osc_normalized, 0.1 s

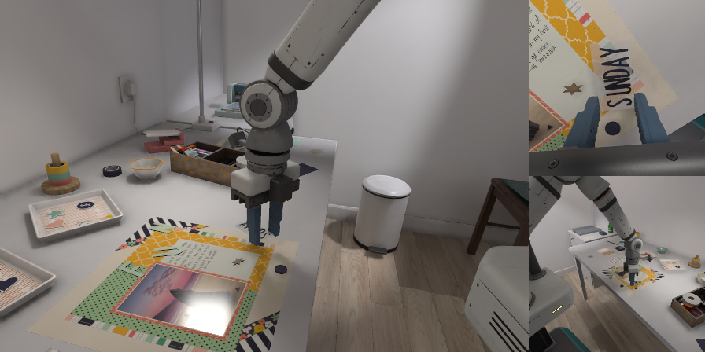R 296 477 783, 0 -1 -100, 65 -76 1, 35. Camera -210 505 1106, 92 -4 -39, -3 -100 4

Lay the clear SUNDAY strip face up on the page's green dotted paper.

[-0.040, 0.078, -0.002, 0.003, -0.002, -0.111, 0.41]
